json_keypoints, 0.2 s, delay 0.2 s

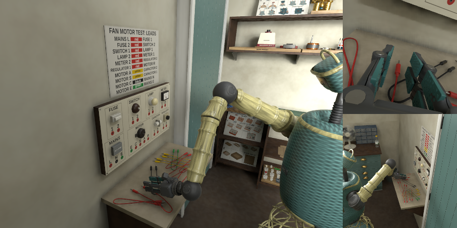R 843 130 832, 88 -37 -29, -38 -92 0, 34. Base. Camera 617 921 1500, 15 -93 -34, -99 -17 2
{"arm": {"points": [737.2, 174.1, 867.1, 853.5, 154.6, 832.0, 832.9, 105.1, 832.3]}, "base": [0.0, 0.0, 0.000]}

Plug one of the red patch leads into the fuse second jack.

{"arm": {"points": [746.1, 166.0, 857.0, 860.8, 142.9, 821.7, 843.3, 100.8, 821.8]}}
